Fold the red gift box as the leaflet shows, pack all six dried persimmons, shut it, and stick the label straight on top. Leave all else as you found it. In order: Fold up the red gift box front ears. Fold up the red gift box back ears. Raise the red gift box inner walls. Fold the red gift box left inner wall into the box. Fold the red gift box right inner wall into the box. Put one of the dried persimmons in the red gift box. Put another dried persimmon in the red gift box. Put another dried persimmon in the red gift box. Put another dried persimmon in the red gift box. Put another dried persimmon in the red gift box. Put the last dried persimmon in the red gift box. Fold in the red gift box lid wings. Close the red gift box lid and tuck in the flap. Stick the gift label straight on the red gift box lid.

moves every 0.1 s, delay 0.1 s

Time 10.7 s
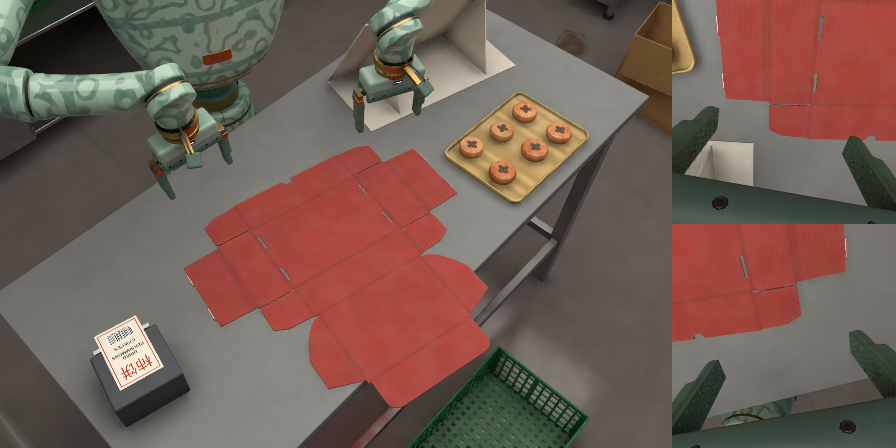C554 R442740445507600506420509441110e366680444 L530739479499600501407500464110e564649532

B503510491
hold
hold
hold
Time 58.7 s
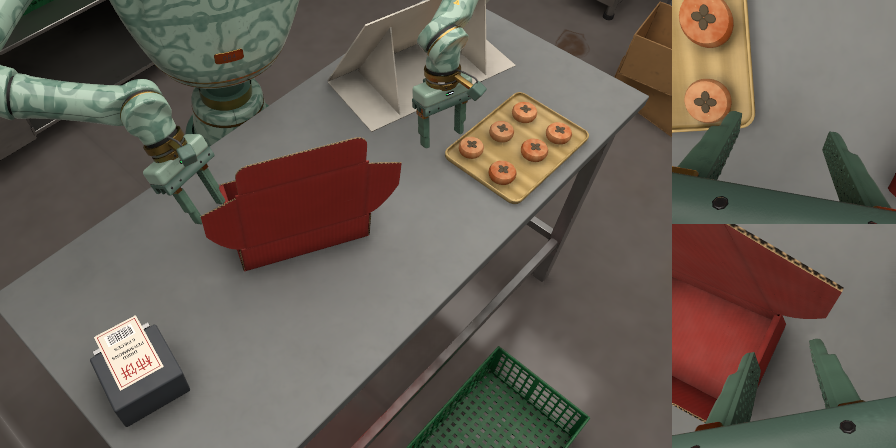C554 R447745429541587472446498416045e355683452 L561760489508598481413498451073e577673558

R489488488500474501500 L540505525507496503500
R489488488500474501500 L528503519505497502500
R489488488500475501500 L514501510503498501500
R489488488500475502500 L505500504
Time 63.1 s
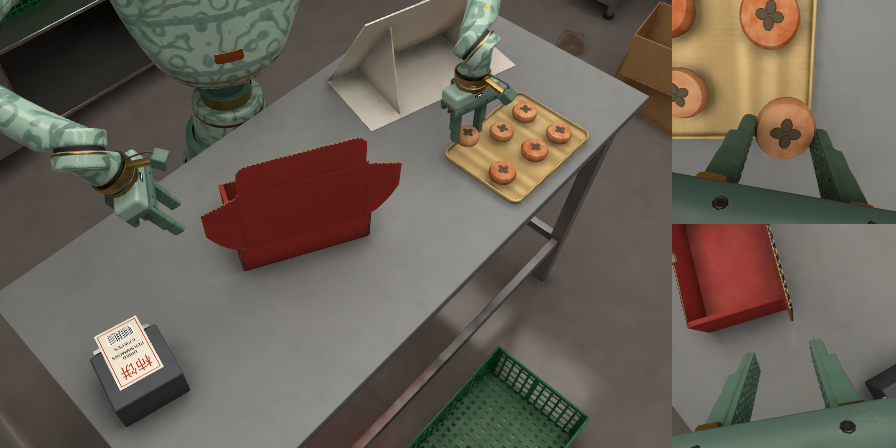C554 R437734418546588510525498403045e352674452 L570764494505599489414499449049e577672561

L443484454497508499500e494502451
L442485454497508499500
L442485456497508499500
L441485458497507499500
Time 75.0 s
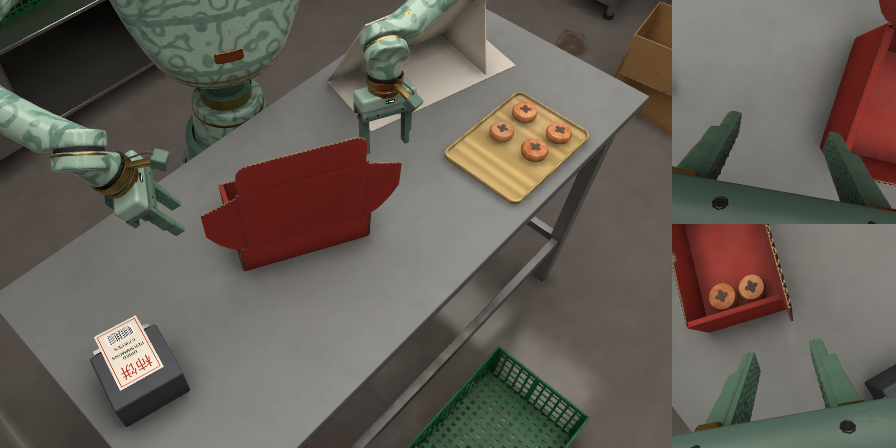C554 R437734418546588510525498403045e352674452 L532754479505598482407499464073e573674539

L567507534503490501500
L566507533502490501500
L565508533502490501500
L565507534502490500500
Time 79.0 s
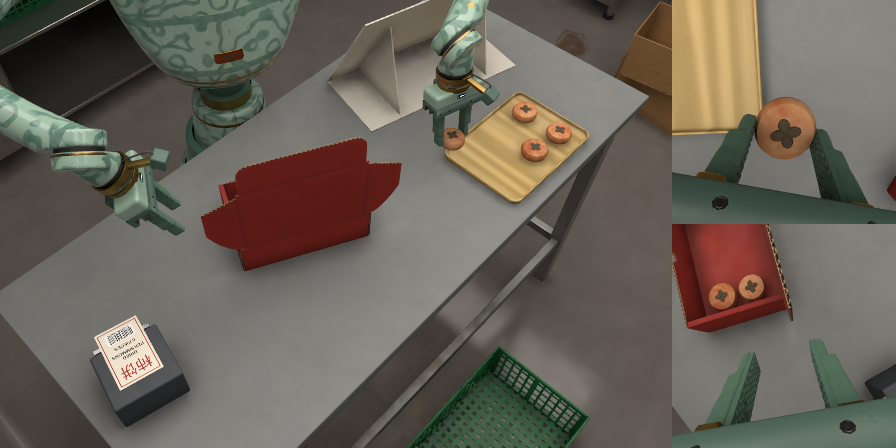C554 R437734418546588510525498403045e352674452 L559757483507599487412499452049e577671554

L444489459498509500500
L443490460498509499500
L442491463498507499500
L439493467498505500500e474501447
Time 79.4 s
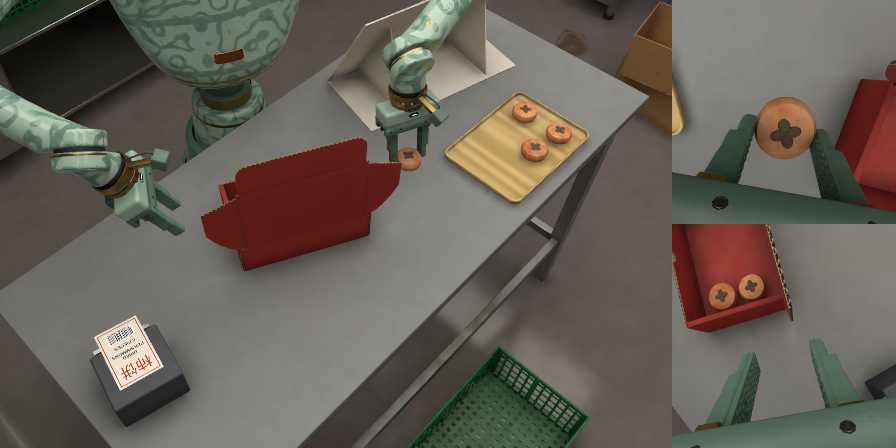C554 R437734418546588510525498403045e352674452 L535753466506598483407500464049e572673533

L437495471499503500500
L436497475499502500500
L434498476
L434500478
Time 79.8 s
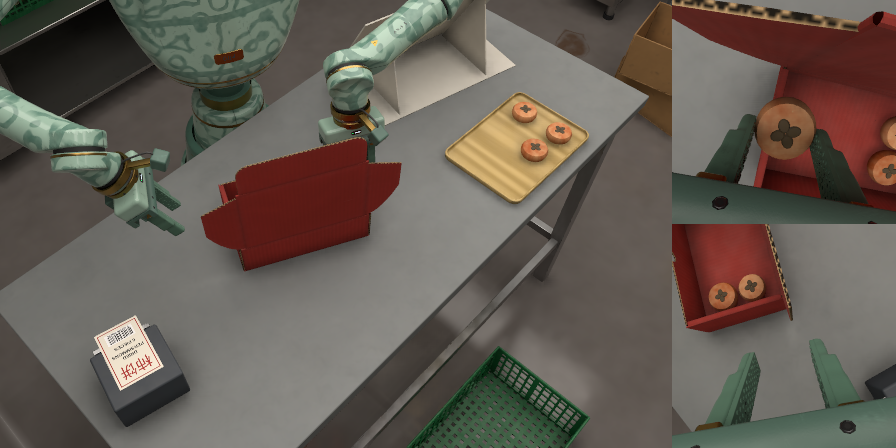C554 R436734418546588510525498403045e352674452 L509751454506598482405500468049e559674512

L437504480
L453520485500500501505
L472537491
L489545496
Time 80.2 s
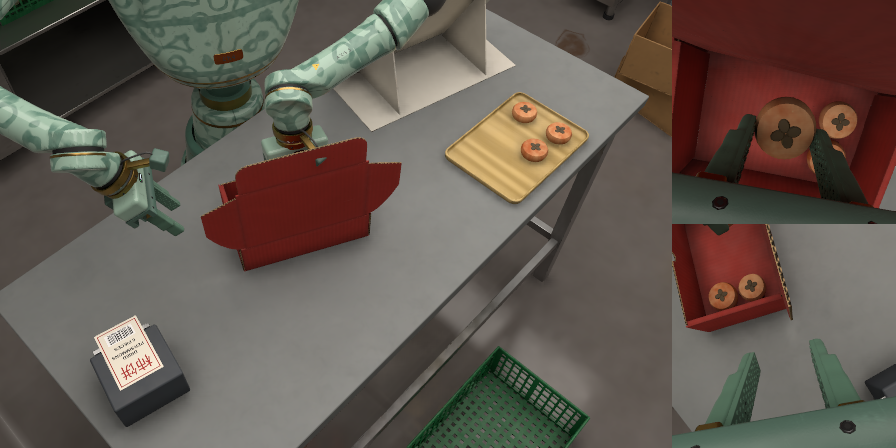C554 R436734418546588510525498403045e352674452 L486757446506598483405500467049e540678496

L498544499
L501538501
L501531502
L502521501
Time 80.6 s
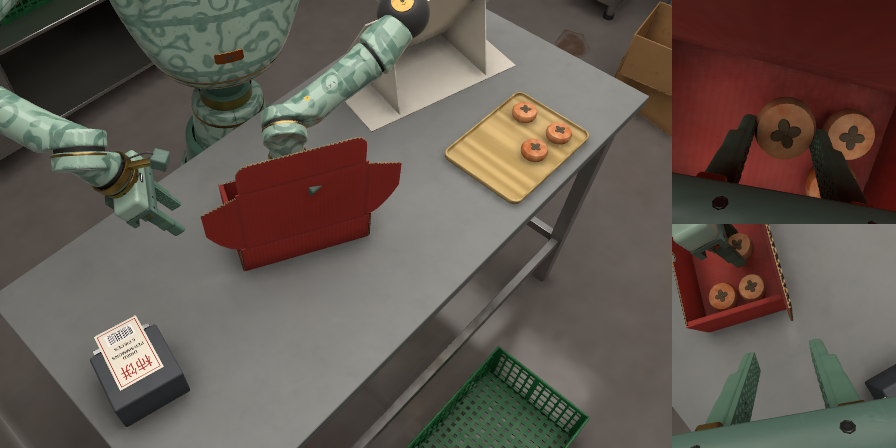C554 R436734418546588510525498403045e352674452 L484774446505598483405499467049e533689496

L502513501499500499511
L501506501
L500502501500500500500
hold
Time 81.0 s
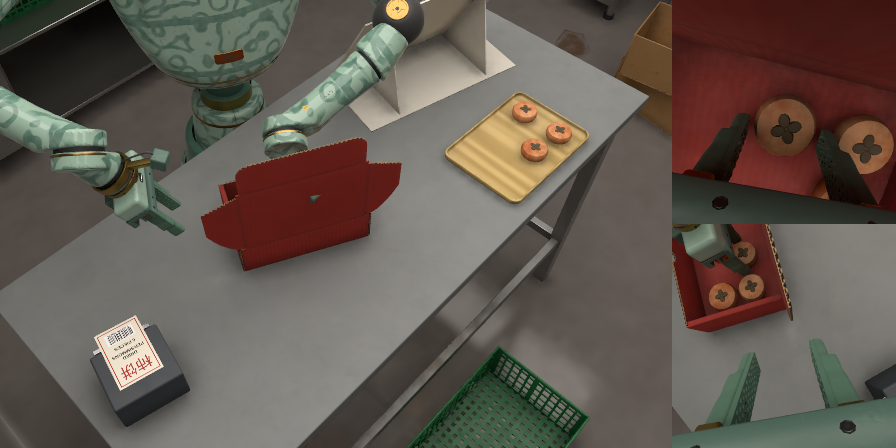C554 R436734418546588510525498403045e352674452 L484779446506598482405500467060e532693497

hold
hold
L501486501
L501470501e509479496
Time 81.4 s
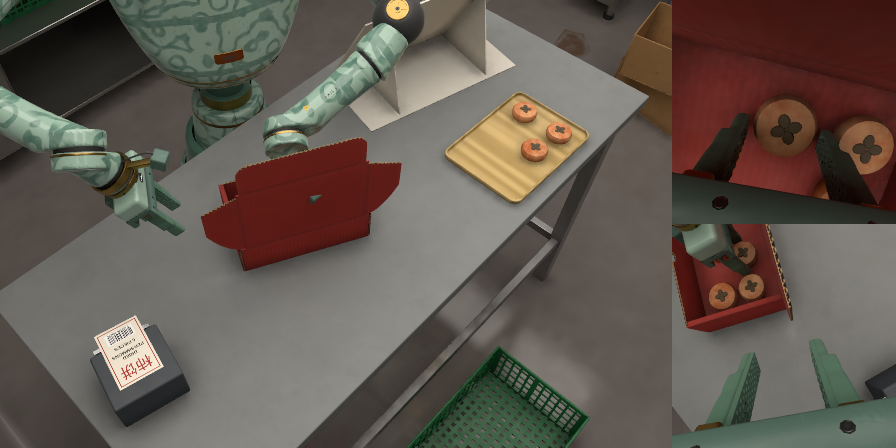C554 R436734418546588510525498403045e352674452 L484778446506598482405500468060e532693497

L501453500
L505445502
L524453509
L545469516
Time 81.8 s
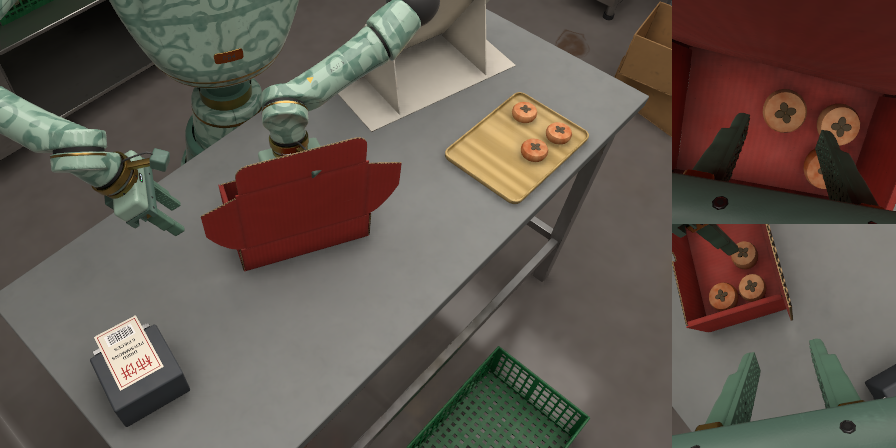C554 R436734418546588510525498403045e352674452 L486759446506598481405499468060e537682496

L560485521
L567495523
L569500524
L568501525501501500513
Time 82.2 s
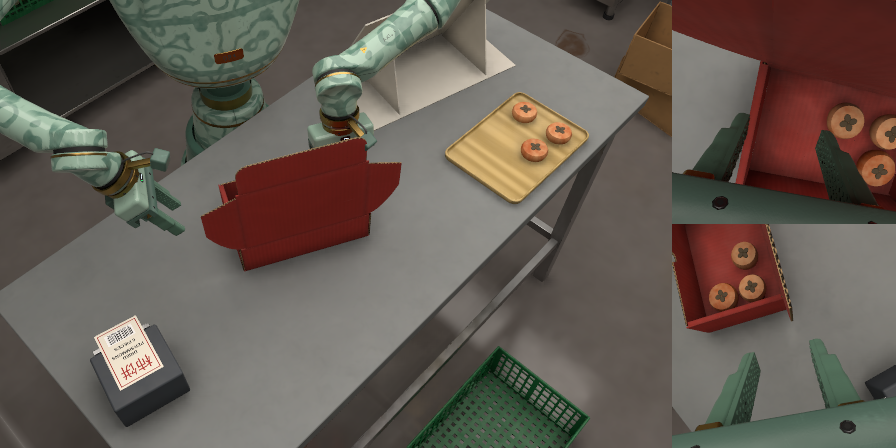C554 R437734418546588510525498403045e352674452 L511753455505598481405499468060e556676509

L567502526501502500500
L566503526501503499500
L565505527502504499500e521493546
L565506528502504500500e517493545
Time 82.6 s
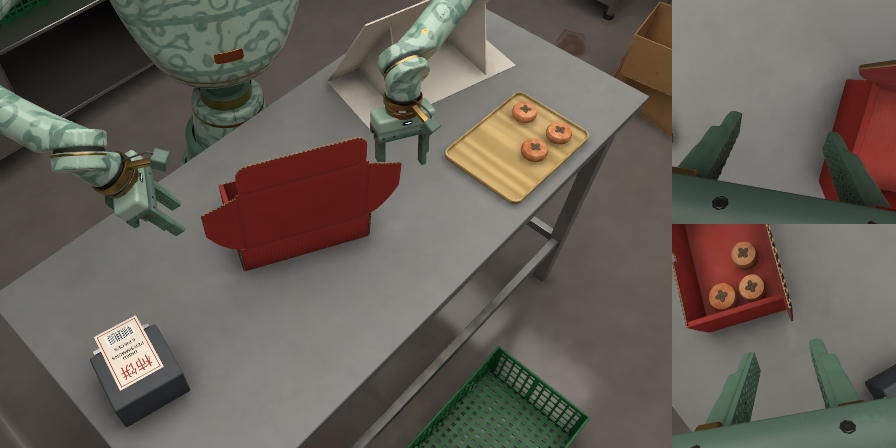C554 R437734418546588510525498403045e352674452 L539755465505598482404499471073e570674530

L565506529502504500500e513494542
L564506530503505500500
L564506529503506500500
L564506529502506500500
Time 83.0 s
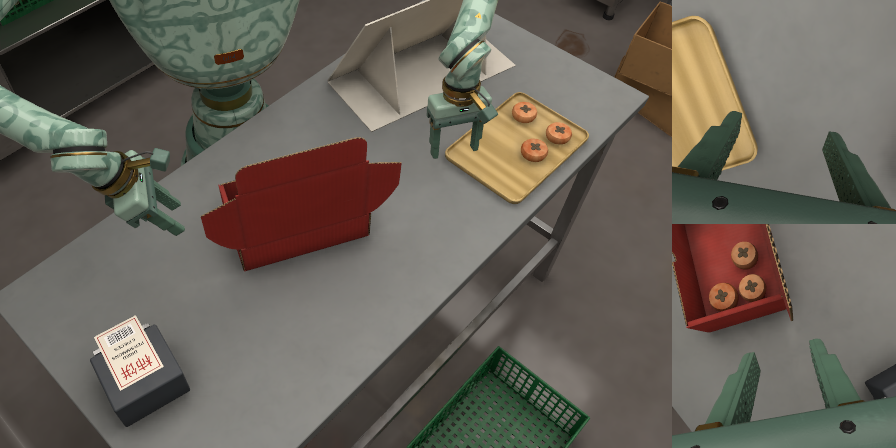C554 R437734418546588510525498403045e352674452 L566757477503599485403499478073e576672547

L565506529502505500500
L564506529502505500500
L561506527502505500500
L555505524502505500500
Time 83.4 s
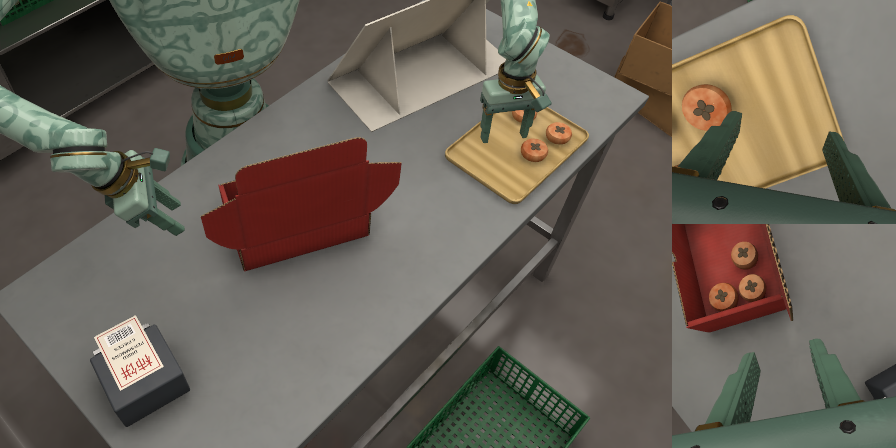C554 R437734418546588510525498403045e352674452 L593760489501599488401499485073e577672557

L544504520501504499500
L531503515501503499500
L516501507
L505500502
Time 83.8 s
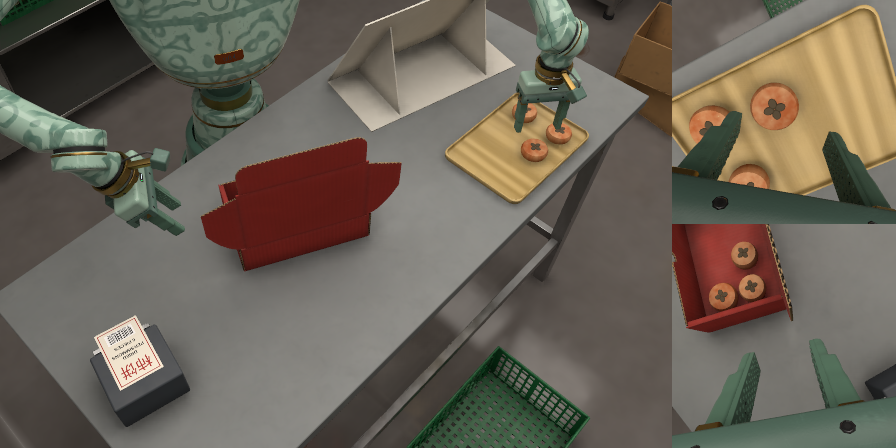C554 R437734418546588510525498403045e352674452 L609762496500599490400499490073e576674557

hold
hold
L500515500
L501530500e497512485
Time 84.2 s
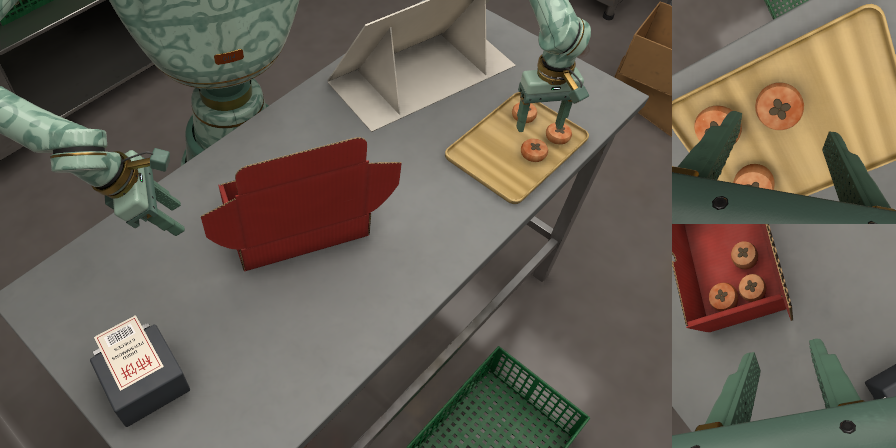C554 R436734418546588510525498403045e352674452 L610762496501599489400500490073e576674557

L501536500e495515482
L501531499500500500496
L500522501
L499513501499500499496
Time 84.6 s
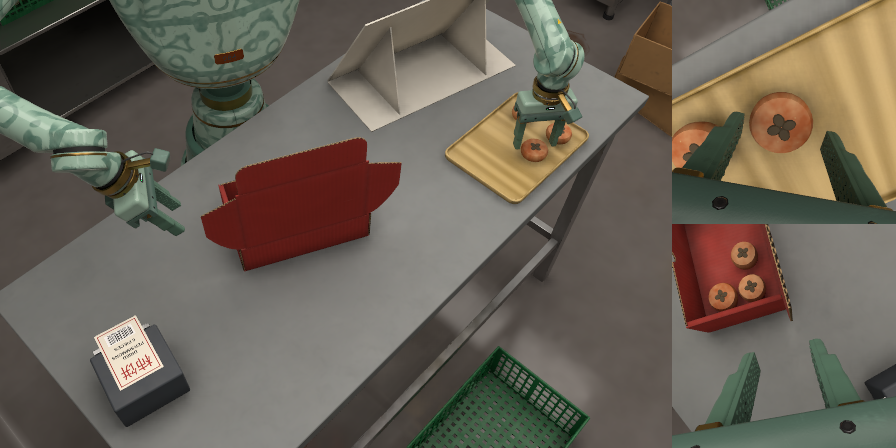C554 R437734418546588510525498403045e352674452 L610776496500600490400499490069e575680550

L500506500499500499500
L500502500500500500496
L500500500
L500500500500500500496
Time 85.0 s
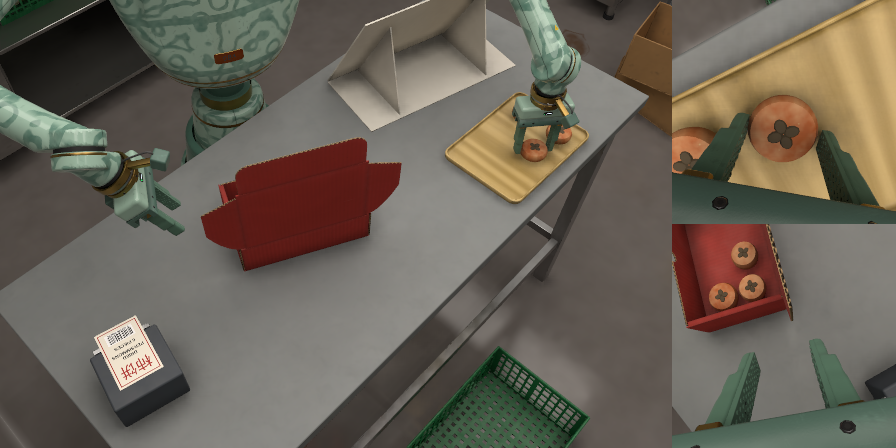C554 R437734418546588510525498403045e352674452 L610779496500599490400499490061e574682549

hold
L500499500500500500496
hold
hold
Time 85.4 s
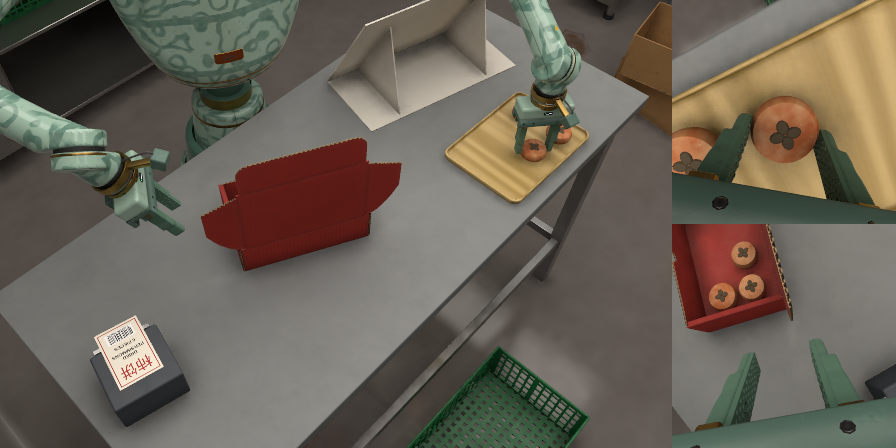C554 R437734418546588510525498403045e352674452 L610779496500599490400499490056e574683549

L499499501500500500496
L499500501500500500496
L500497500500500500505
L500485500
